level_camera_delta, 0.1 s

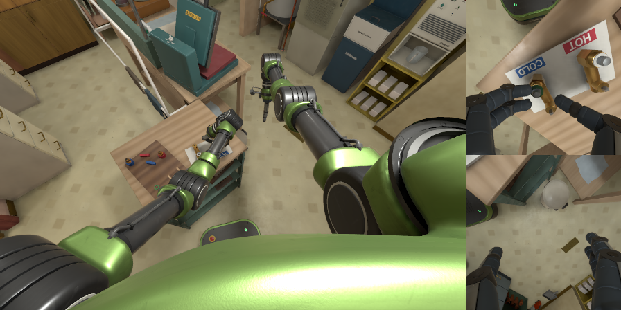R 163 753 649, -1 100 10, -3 -10 99, 126, tips 0 -75 146, 12 74 147, -12 74 147. L -86 831 468, -5 100 4, -99 -5 9, 31, tips 0 24 129, 12 -24 131, -12 -24 131. Base. Camera 919, 0 90 44, 100 0 0

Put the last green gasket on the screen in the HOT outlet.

R500500500500500500500 L453493466499499499501t500500500i500500500m500500500 B500500500
